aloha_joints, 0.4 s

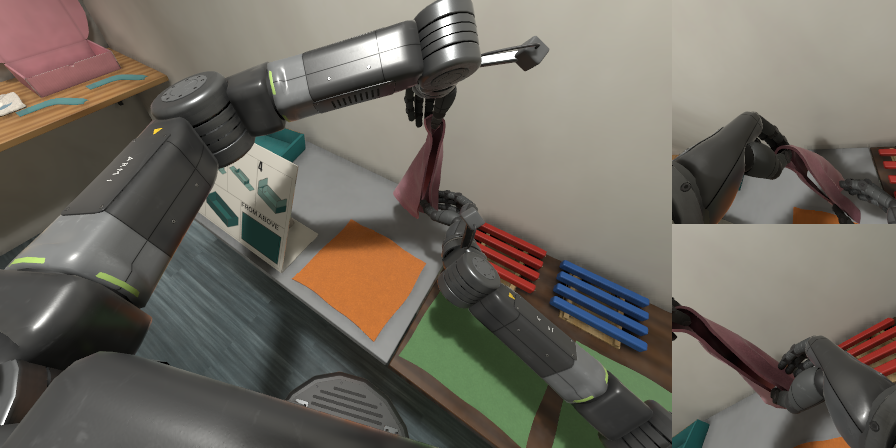R joints 26 34 -53 116 -25 -61 147, 522 -93 989, 71 63 -31, 66 -75 0, 30, tips 15 25 124, 21 70 125, 4 70 125, -13 70 121, -28 71 109. L joints 90 10 -75 84 46 -86 77, 571 -51 1143, 15 -13 -98, -99 -8 -14, 0, tips 17 -47 121, 19 -59 126, 4 -54 124, -13 -51 122, -27 -53 109. Torso joints 357. Base. Head 14 52. Camera 68 17 1442, 59 15 -79, 24 -97 0
[1.571, 0.170, -1.308, 1.471, 0.801, -1.507, 1.337, 0.00, 0.017, -0.047, 0.121, 0.019, -0.059, 0.126, 0.004, -0.054, 0.124, -0.013, -0.051, 0.122, -0.027, -0.053, 0.109, 0.455, 0.585, -0.929, 2.023, -0.441, -1.072, 2.566, 0.31, 0.015, 0.025, 0.124, 0.021, 0.070, 0.125, 0.004, 0.070, 0.125, -0.013, 0.070, 0.121, -0.028, 0.071, 0.109, 0.357, 0.000, 0.000, 0.000, 0.245, 0.909]

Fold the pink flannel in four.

[1.571, 0.170, -1.307, 1.471, 0.802, -1.507, 1.336, 0.00, 0.019, -0.069, 0.108, 0.020, -0.038, 0.117, 0.004, -0.048, 0.121, -0.013, -0.051, 0.122, -0.027, -0.052, 0.109, 0.425, 0.556, -0.945, 2.011, -0.521, -1.134, 2.605, 0.31, 0.015, 0.024, 0.124, 0.021, 0.068, 0.125, 0.004, 0.070, 0.125, -0.012, 0.069, 0.121, -0.028, 0.071, 0.110, 0.357, 0.000, 0.000, 0.000, 0.246, 0.909]
